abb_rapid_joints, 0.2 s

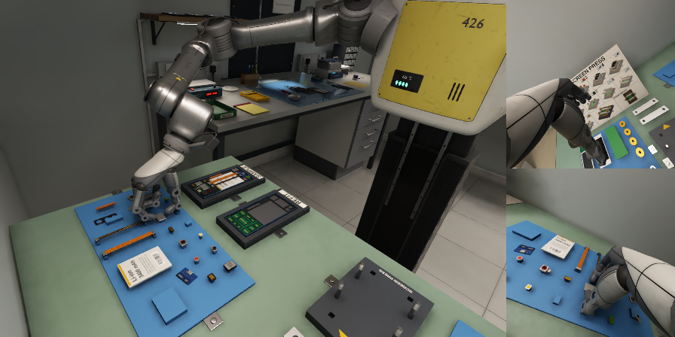R joints 54 63 -68 93 -131 43 -114, 665 -255 817, 4 19 -98, 100 -8 2, 9, tips 17 33 122, 18 69 124, 7 47 80, -11 43 71. L joints 53 77 -36 132 64 -86 64, 589 305 1112, 0 0 -100, -100 0 0, 104, tips 9 10 133, 25 -112 135, 7 -113 135, -11 -113 131. Torso joints 721. Base. Camera 849 219 1229, -60 -63 -50, -75 65 7
T_ROB_R: MoveAbsJ [54.3,62.6,-68.5,92.7,-131.2,42.9,-114.4], vmax, fine, tool0;
T_ROB_R: g_MoveTo 9.0;
T_ROB_R: Set_thumb [16.8,32.9,121.9];
T_ROB_R: Set_index [18.0,68.9,123.7];
T_ROB_R: Set_middle [6.9,47.3,80.3];
T_ROB_R: Set_ring [-10.5,43.1,70.9];
T_ROB_L: MoveAbsJ [52.9,76.7,-35.6,131.7,64.2,-85.7,63.8], vmax, fine, tool0;
T_ROB_L: g_MoveTo 103.7;
T_ROB_L: Set_thumb [8.8,9.9,133.1];
T_ROB_L: Set_index [24.9,-112.5,134.9];
T_ROB_L: Set_middle [6.5,-112.6,135.3];
T_ROB_L: Set_ring [-11.4,-113.2,131.3];
Set_torso [721.1];
Set_base [0.0,0.0,0.0];

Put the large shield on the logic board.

T_ROB_R: MoveAbsJ [54.2,62.5,-68.5,92.6,-131.3,42.8,-114.3], vmax, fine, tool0;
T_ROB_R: g_MoveTo 8.5;
T_ROB_R: Set_thumb [17.1,32.8,122.0];
T_ROB_R: Set_index [18.0,67.6,123.6];
T_ROB_R: Set_middle [6.9,46.6,79.6];
T_ROB_R: Set_ring [-10.6,43.0,71.0];
Set_base [0.0,-0.1,0.0];
